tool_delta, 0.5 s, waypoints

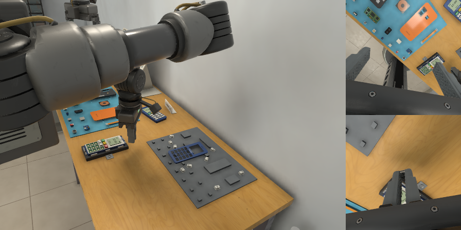R -111 465 629, 0 100 1, -11 1 -99, 8. L -312 212 878, 0 100 0, 89 0 -45, 110. Base. Camera 1384, 3 51 86, 100 -5 0

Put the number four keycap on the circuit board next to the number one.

R383495508500500591498 L500500500 B500500500
